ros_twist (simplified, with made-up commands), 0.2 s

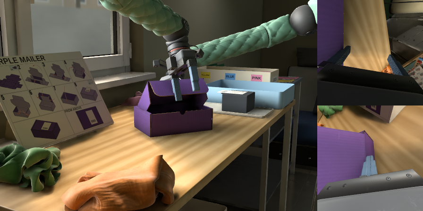R 721 320 77, -22 67 -71, 96 1 -29, 0. L 486 354 153, -40 5 -92, -91 9 40, 110. Base. Camera -462 1002 338, 85 -49 -19, -50 -87 0

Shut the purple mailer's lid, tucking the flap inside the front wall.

right_twist: {linear: {x: 0.002, y: 0.000, z: -0.001}, angular: {x: 0.00, y: 0.00, z: 0.00}}
right_gripper: {position: 0.000}
left_twist: {linear: {x: 0.059, y: 0.000, z: -0.112}, angular: {x: -0.07, y: -0.57, z: -0.02}}
left_gripper: {position: 0.110}
cmd_vel: {linear: {x: 0.000, y: 0.000}, angular: {z: 0.00}}
